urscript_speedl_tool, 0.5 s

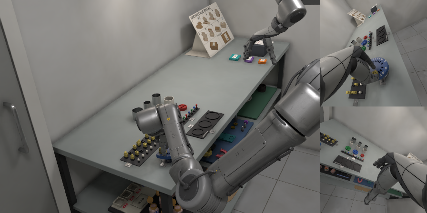R 358 535 1305, 0 100 0, -72 0 70, 104, tips 9 -10 133, 25 112 135, 7 113 135, -11 113 131. L -41 779 1074, 1 100 4, -21 4 -98, 10, tips 15 -32 135, 16 -70 135, 7 -47 75, -11 -43 70. Base. Camera 843, -4 48 88, 100 8 0

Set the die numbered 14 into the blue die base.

speedl(in_tool([0.000, 0.000, 0.000, 0.00, 0.00, 0.00]), a=5) # right
rq_move(0) # right
set_thumb([0.000, 0.000, 0.000]) # right
set_index([0.000, 0.000, 0.000]) # right
set_middle([0.000, 0.000, 0.000]) # right
set_ring([0.000, 0.000, 0.000]) # right
speedl(in_tool([-0.042, -0.048, -0.041, -0.01, -0.02, -0.51]), a=5) # left
rq_move(240) # left
set_thumb([0.001, -0.006, -0.001]) # left
set_index([0.000, 0.007, -0.002]) # left
set_middle([-0.002, -0.001, 0.009]) # left
set_ring([0.000, 0.000, 0.000]) # left
set_base([0.000, 0.000, 0.000])
